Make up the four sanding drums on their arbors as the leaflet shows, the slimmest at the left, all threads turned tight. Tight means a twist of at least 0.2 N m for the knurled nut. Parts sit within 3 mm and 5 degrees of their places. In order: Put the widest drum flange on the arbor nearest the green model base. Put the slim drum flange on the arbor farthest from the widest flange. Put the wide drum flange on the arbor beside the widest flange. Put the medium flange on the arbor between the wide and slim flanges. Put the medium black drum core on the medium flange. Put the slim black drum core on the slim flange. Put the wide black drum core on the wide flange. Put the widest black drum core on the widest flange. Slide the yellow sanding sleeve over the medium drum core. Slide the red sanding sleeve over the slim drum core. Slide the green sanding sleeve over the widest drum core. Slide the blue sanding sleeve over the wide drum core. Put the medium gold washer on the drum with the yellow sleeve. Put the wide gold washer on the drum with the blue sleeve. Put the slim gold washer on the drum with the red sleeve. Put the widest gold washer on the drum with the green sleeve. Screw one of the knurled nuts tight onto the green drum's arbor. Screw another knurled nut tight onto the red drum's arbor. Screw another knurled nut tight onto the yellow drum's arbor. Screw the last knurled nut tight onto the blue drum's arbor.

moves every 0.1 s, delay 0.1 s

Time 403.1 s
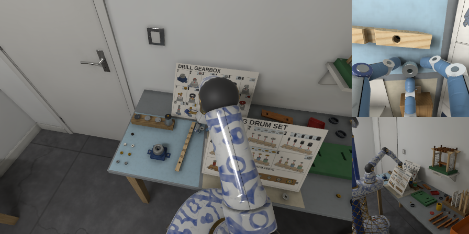C552 R537694384500600500570500572034t500475646i521512647m478513646e528575326

Rt500504500i495497499m504498500
Rt500504500i495497500m504498500
Rt500504500m504498500
Rt500499500i501500500m504498500
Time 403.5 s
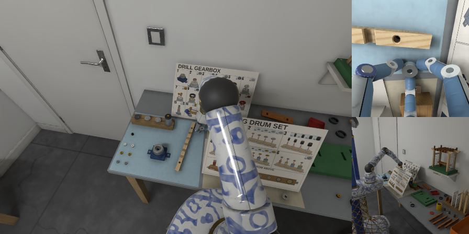C552 R537694384500600500570500572025t500479647i517509647m482510647e528575326

Rt500508497i489494494m510494495
Rt500516492i479488487m520489488
Rt500517492i478488487m519489488
R500494500i480489488
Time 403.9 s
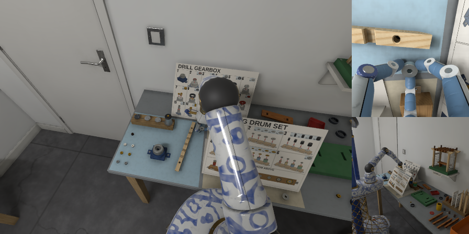C552 R537694384500600500570500572021t500480646i515509646m484509646e528575326

R500485500
R500473499500498500500
R500462499500495500500
R501458500500485500500
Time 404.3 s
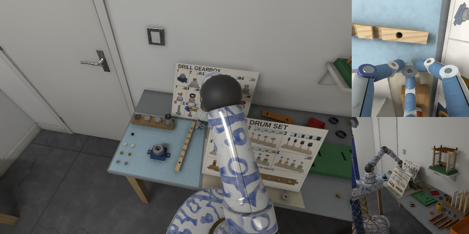C552 R538683384500600501567500574021t500480646i515509646m484509646e529569322

R503461501500471499500t500518491i478487486m521488487
R506466503499460499500t500520489i475485483m524486484
R510469504499456499500t500522488i473484481m526485482
R514472505499456500500
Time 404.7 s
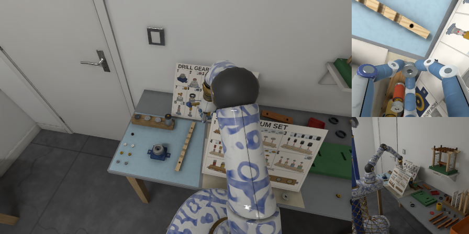C552 R540669385500600501522499598021t500481646i515508646m484509646e534562317

R518473507500455500500
R522478508500455499500
R525481510500456499500
R528486509499456499500
